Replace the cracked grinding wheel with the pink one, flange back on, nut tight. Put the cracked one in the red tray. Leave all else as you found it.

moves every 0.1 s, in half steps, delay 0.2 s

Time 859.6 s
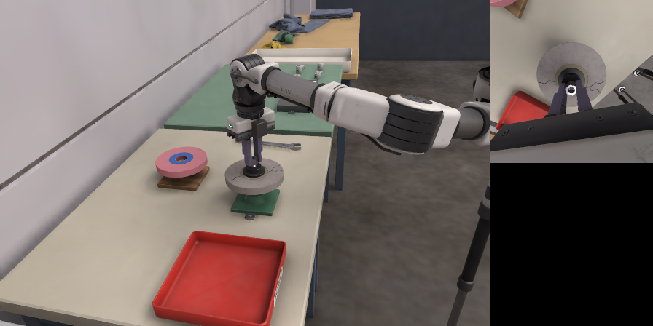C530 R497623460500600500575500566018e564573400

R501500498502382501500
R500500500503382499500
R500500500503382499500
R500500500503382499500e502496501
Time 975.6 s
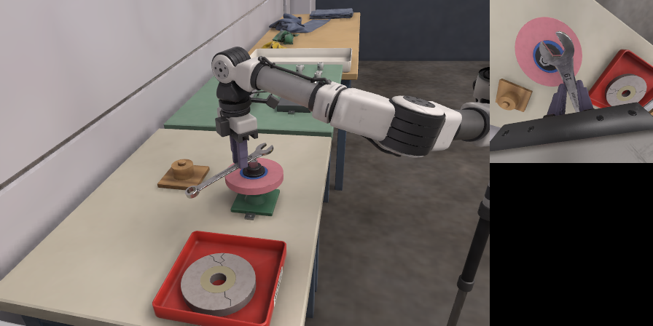C530 R487616443500600500550499413020e564575399

R495504489
hold
hold
hold
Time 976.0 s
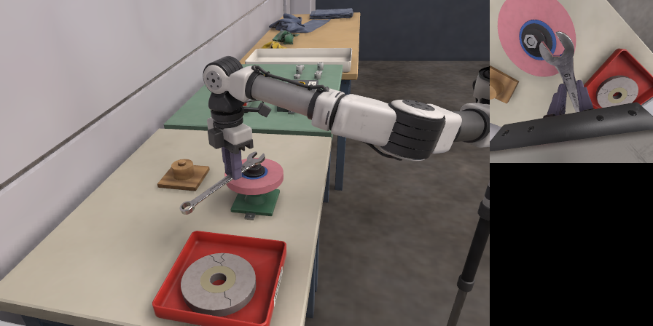C530 R484618439500600499557500418020e564575399

hold
hold
R500498500500498500500
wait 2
R499494512500506500500
R501488524500512500500
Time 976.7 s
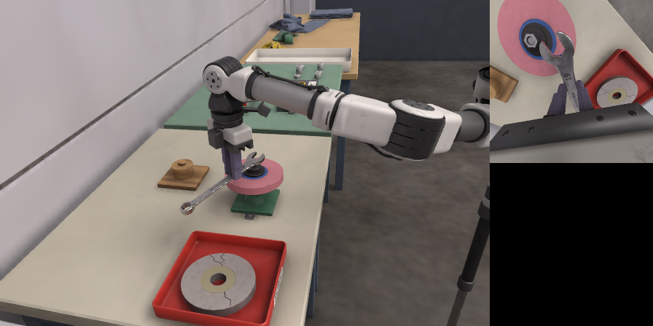C530 R484618439500600499558499418020e564575399

R501478549500520500500
R505472568500526500500
R511474582500528500500e482484538
R518480589500528500500e482484538
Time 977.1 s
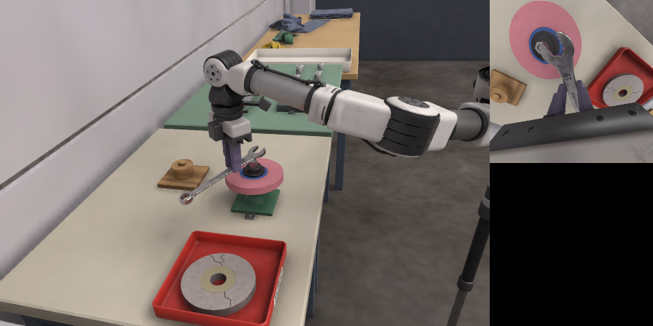C530 R485615445500600500549500413020e563575401

R524488590500526500500e485488533
R530494589500524500500e485494531
R535500585500522500500e487498527
R539502586500522500500e488500526
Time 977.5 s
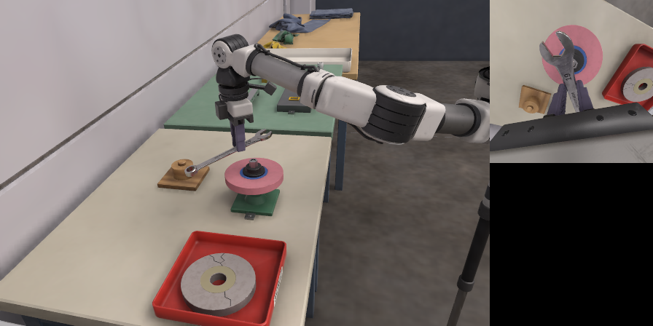C530 R489612463500600499532499405020e559572409

R543506584500522500500e489502524
R549512582501522498500e489504524
R552518577501520498500e491504521
R554522574500520500500
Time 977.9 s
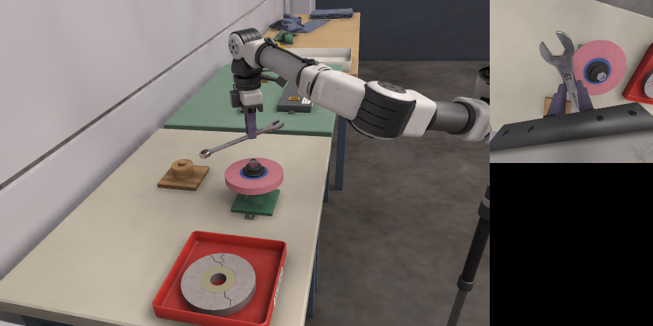C530 R497613480500600499517499401020e557572414

R556526568500518500500
R558532565500516500500
R557540559500512500500
R557548552500508500500e491514513
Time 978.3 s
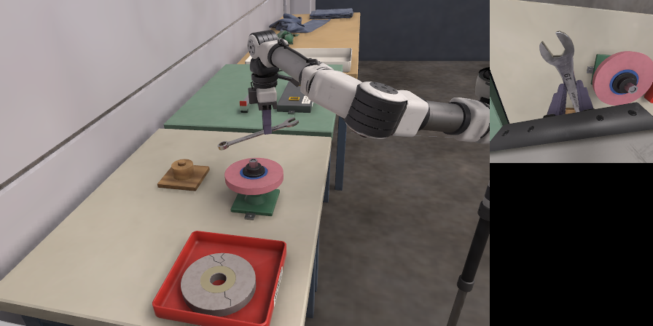C530 R508618494500600499503499400020e555574418

R552558544501504498500e492520509
R546566535e491526506
R536572526e492534502
R527570518500502500500e492530504
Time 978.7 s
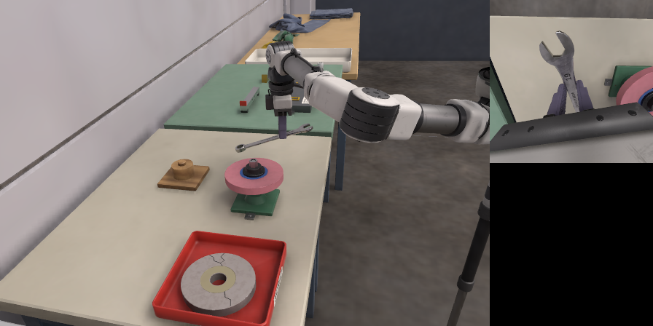C530 R519628504500600499498499400020e553577421

R517564511
R508556506
R503548502
R500542500
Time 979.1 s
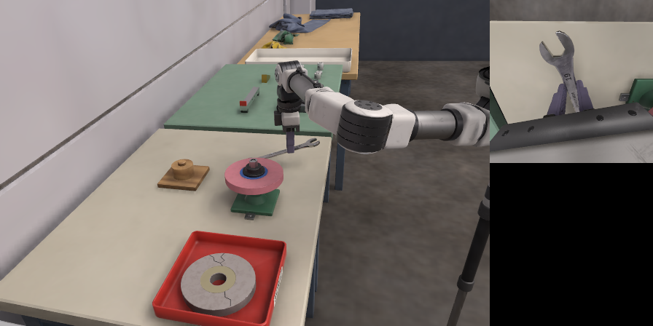C530 R525642508501600499497499400020e551583422

R500536500
R500530500
R500522500
R500514500500500500512
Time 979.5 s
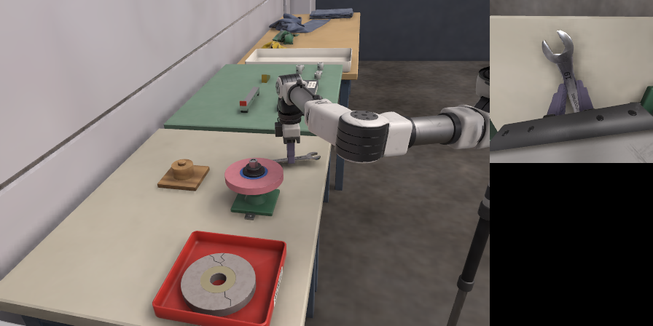C530 R525651508501600499497499400020e550589422

R500506500
Re501494498
hold
hold
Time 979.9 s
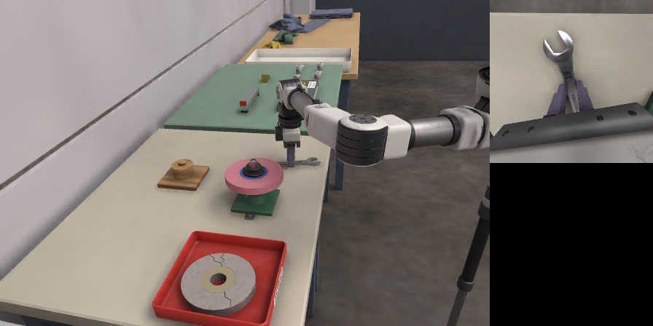C530 R525653508500600499497499400020e550591422

hold
R498500499
R496500499
R488500499
R478500500
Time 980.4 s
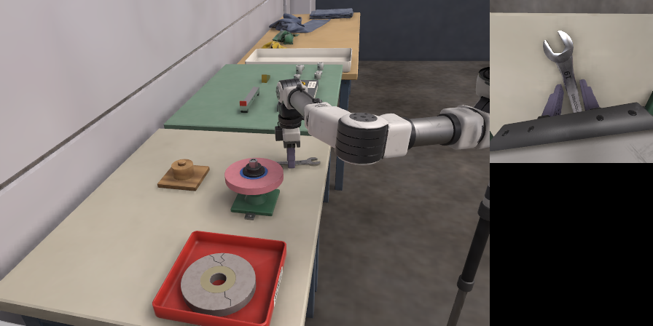C530 R525653508501600499497499400032e550590422

R473500501
R476504501
R486506500
R491506499
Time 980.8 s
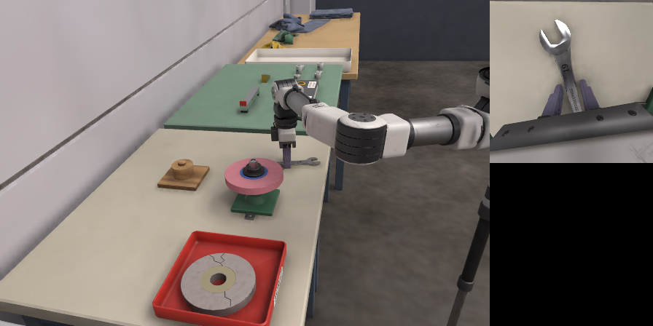C530 R520653508501600499497499400032e550590423

hold
R494506498499498502468
hold
R496506499
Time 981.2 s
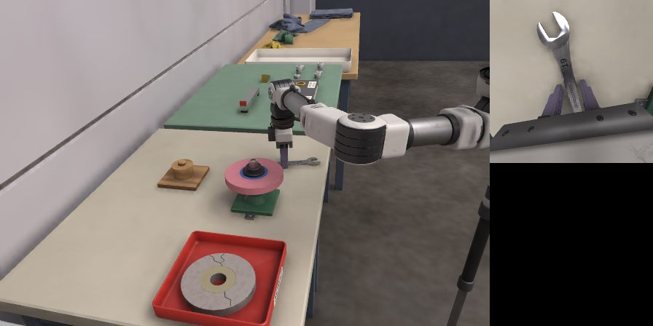C530 R519653508501600500497500400032e550591423

hold
hold
hold
hold
hold
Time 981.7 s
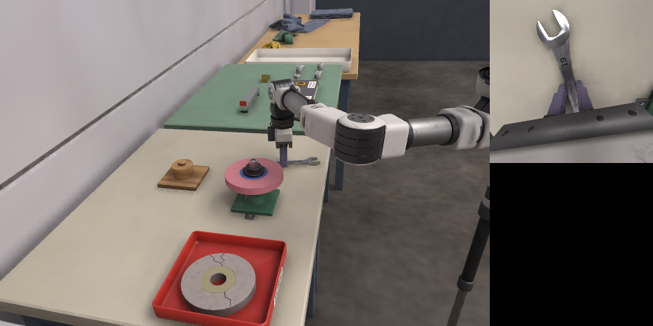C530 R519653509500600500497500400019e550591423

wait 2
R498498496
R497486493
R497462493e503474499
R497438491e505466496
R492422483e508460491
R487418472501498498500e512460482
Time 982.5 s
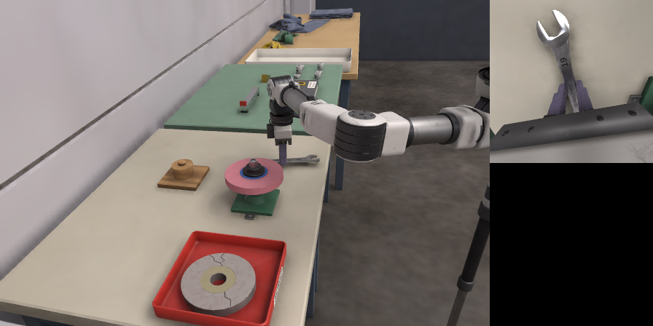C530 R519649507500600499498499400019e550589423

R480418461501496498500
R477422451500492500500
R473432439499488502500
R469442431500486500500e521472464
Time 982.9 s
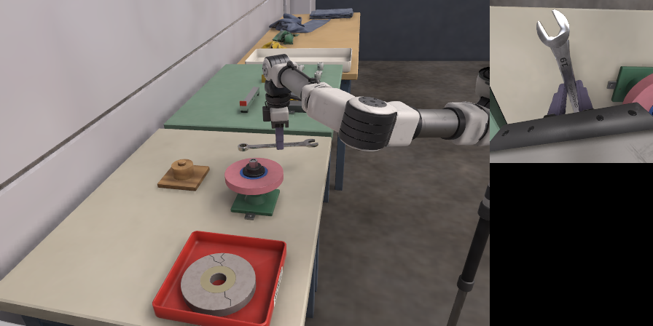C530 R515633501501600499499499400019e552581420

R464452424500484500500e523476462
R462458420500482500500e521480464
R461464417500480500500e521486464
R460470416500480500500e523486465
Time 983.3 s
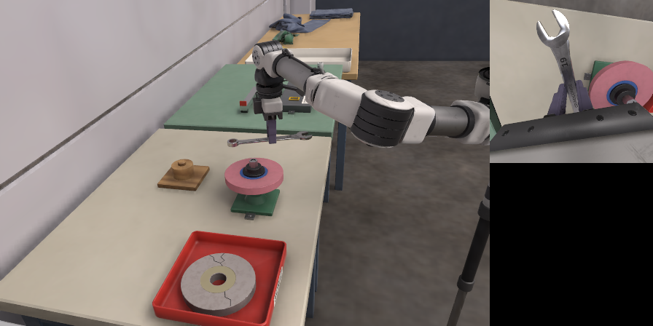C530 R509621487501600499510499400019e556576413

R459478413500480500500
R459482413499482502500
R459488413497480501500
R459492413498478499500e513500480
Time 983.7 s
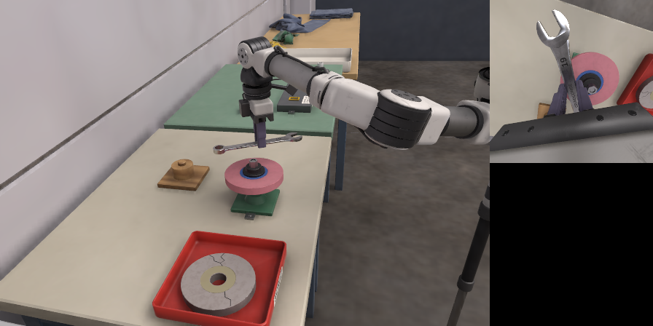C530 R499615468500600500525500403019e561573404

R460498411500476500500e513498480
R459502413500476500500e511500483
R464508421499474502500e507504486
R468514433499472502500e505508489
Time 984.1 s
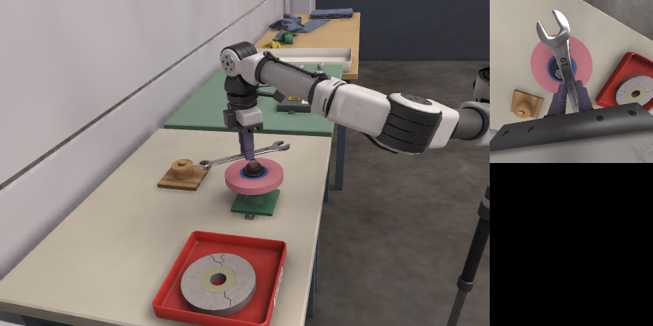C530 R492615452501600500538499408019e563573401

R478516454499476502500e503508492
R487512472500482500500e499506497
R496506488
hold
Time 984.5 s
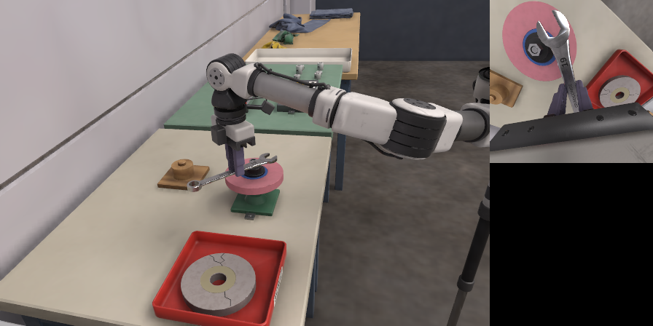C530 R486618440500600499554499416019e564575399

R500498500
hold
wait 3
R494500498
R487500498
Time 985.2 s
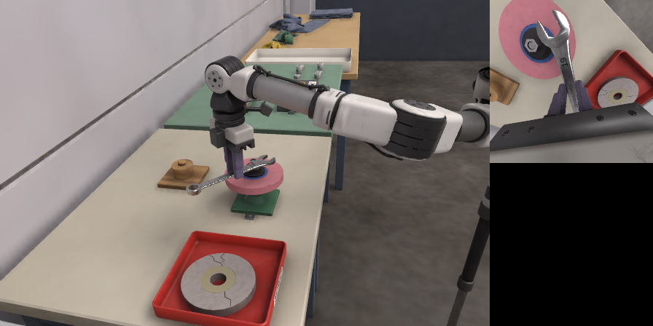C530 R485618439501600499556499417019e564575399

R473502497
R464504496
R457506496
R457508496
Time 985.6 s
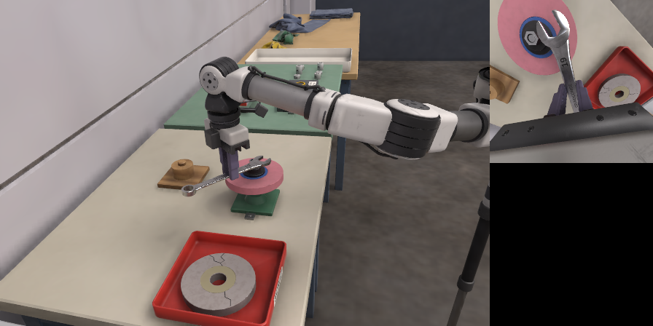C530 R482618439501600499556499417019e563576401

R463512502
R471518507
R483518515
R492516519
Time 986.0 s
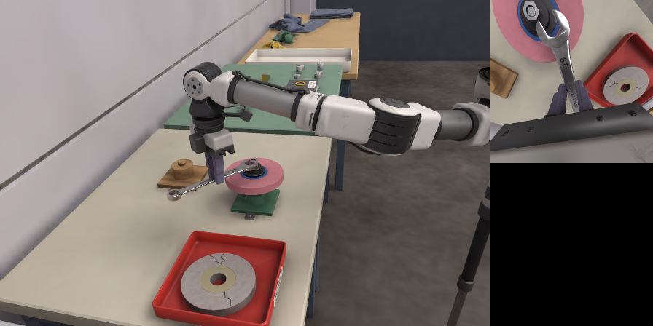C530 R474621439501600499556499417019e558578408

R502508518
R511504517e503494495
R513500516
R513498516
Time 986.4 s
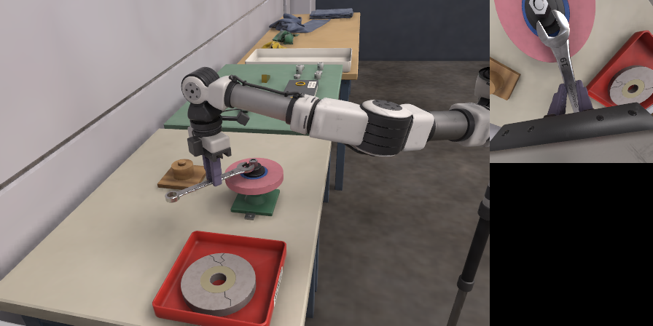C530 R473624443500600499556499417019e556579411

R513498516
R512498515
R509500511
R504500508
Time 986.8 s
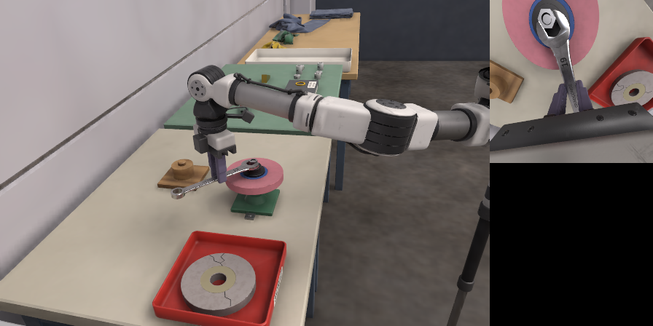C530 R476624445500600499555499417019e557578409

R502500504
hold
R500498500502498501500
hold
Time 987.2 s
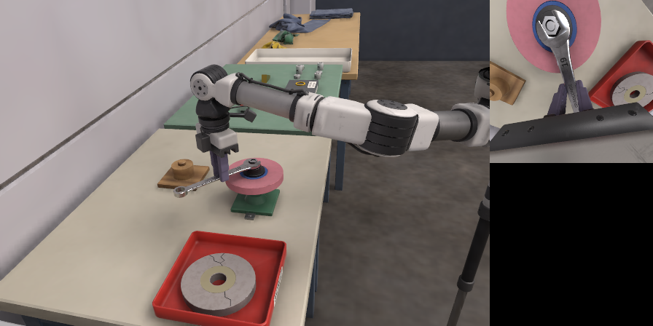C530 R477624447501600499555499417019e557579409

hold
R498498503500502500500
R496498507500508500500
R491498513500516500500
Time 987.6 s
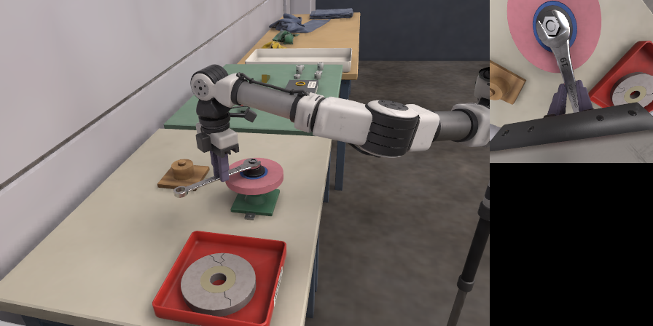C530 R476624447500600500555500417019e557579409

R488500518500524500500
R487498523500528500500
R489498524500530500500
R488498526500530500500
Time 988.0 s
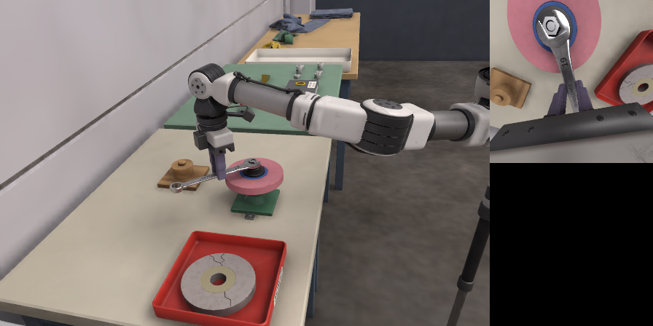C530 R475624449500600500544499410019e556579411

R490498527500530500500
R491498528500532500500e491498525
R491500528500532500500e495494523
R493500529500532500500
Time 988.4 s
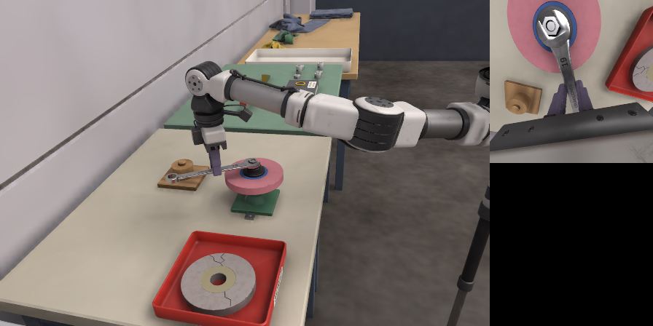C530 R473624454500600499524499403019e554580416

R495500530502534501500
R496500531502536501500
R498500532502536501500
R500500533502536501500
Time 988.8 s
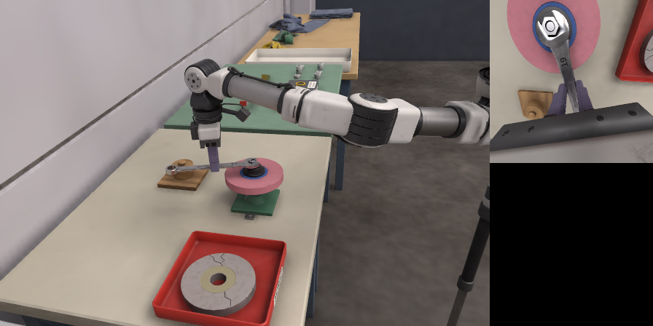C530 R472624459501600499502499400019e552579420

R501500534502536501500
R503500535502536501500
R503500538502538501500
R507500540503540499500
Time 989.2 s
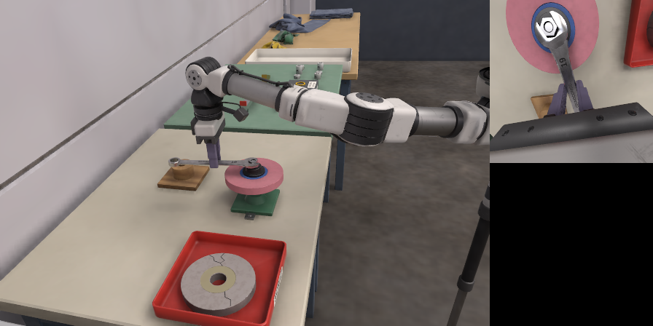C530 R472624464500600499479499402020e551580424

R508500542503540499500e501496510
R511500541503538499500
R513500542503538499500
R516500542503538499500
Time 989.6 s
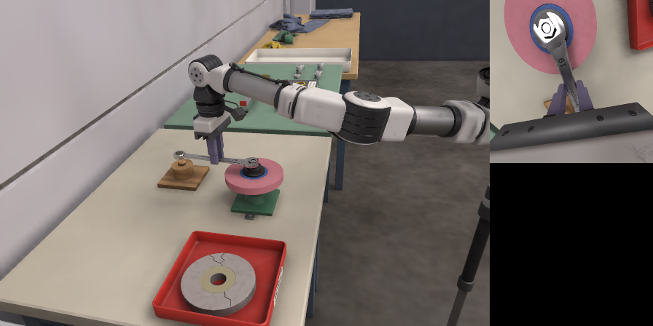C530 R473624468500600498460498408021e551580425

R517500543506536499500
R516500537506530499500
R514500533506522499500
R513500528
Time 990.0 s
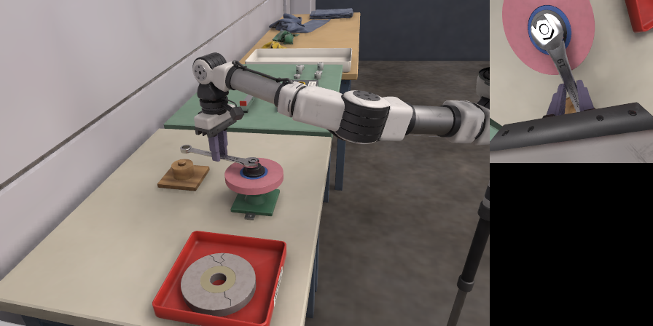C530 R475624472500600498442498418021e551580426

hold
hold
R513500528504512498500
R515498532504516498500
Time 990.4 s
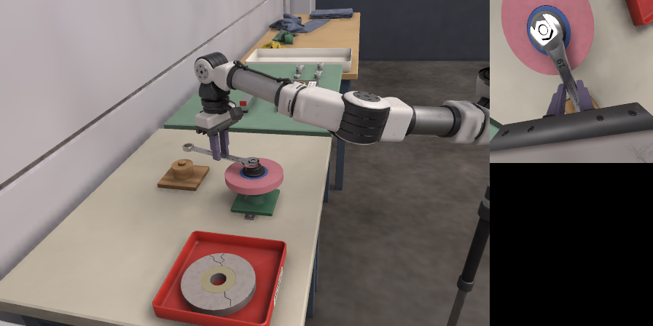C530 R475624472499600498439498421021e551580425

R518498534505522496500
R522498536505524496500
R520498535505524496500
R520498532505520496500
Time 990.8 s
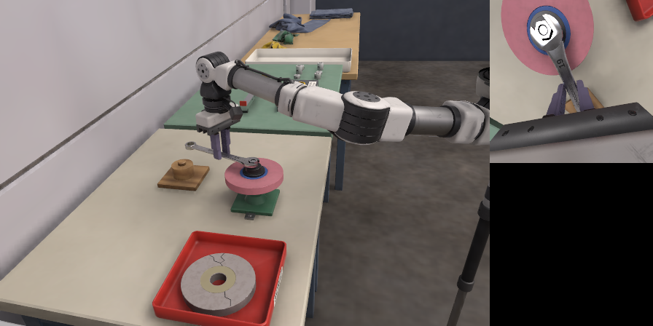C530 R476624474499600497433497426022e551580426

hold
hold
R516498527
hold
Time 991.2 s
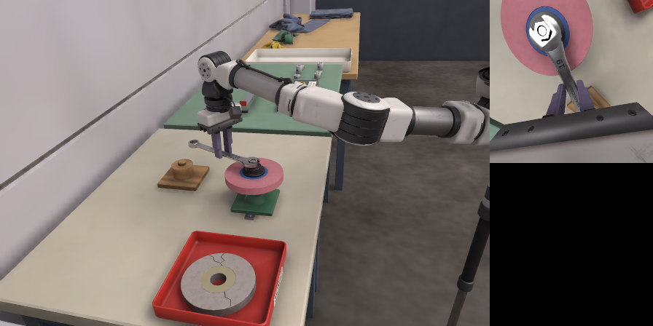C530 R477624475499600497428497431022e551580425

hold
R517498528505512496500
R521498530505516496500
R525498535505522496500e500500500
R530498539505528496500e502498497
R534498539505532496500e501500496
R535498538506534494500e501502496
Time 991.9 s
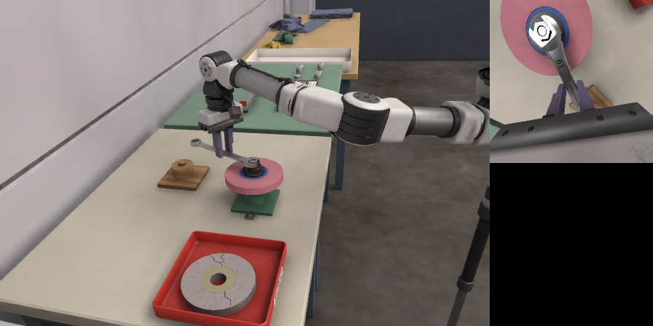C530 R477624476499600497424497435022e551580425

R533498536506528494500
R531498533506520494500
R528498530504514493500
R526498527
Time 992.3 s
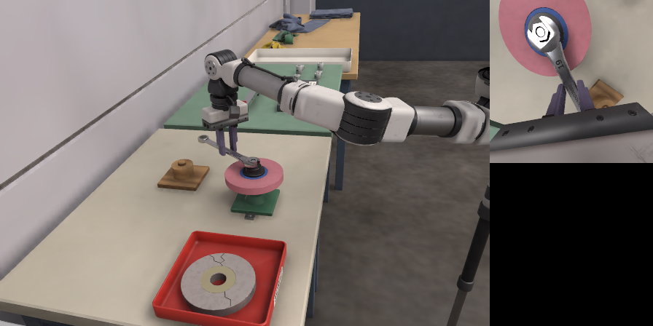C530 R480624478498600497414497449023e551579424

hold
hold
R522498524504504493500
R517498521504498493500
R511498517504488493500
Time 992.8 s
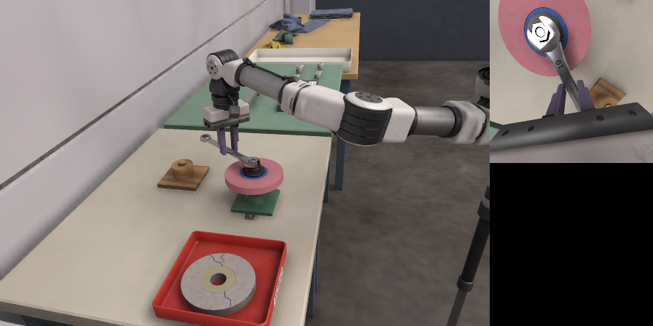C530 R480624478497600497413496450023e551579424

R502498511506482494500
R493498510505480496500
R486500510504484498500
R476500515503490499500
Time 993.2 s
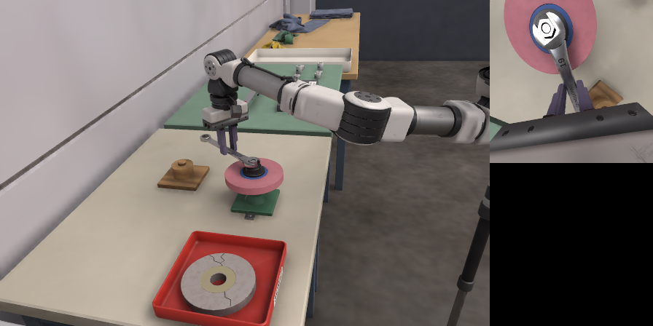C530 R480624479500600499420499440020e551580425

R472498517502492501500
R477490523500490500500
R488480536500486500500
R505472554500480500500
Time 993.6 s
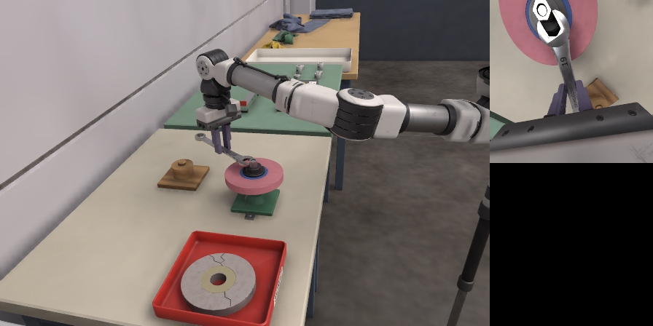C530 R475623482501600500425500434019e549580433

R521468566499476502500e499480538
R536472576499476502500e503478528
R545482580500478500500e503482524
R550494581500482500500
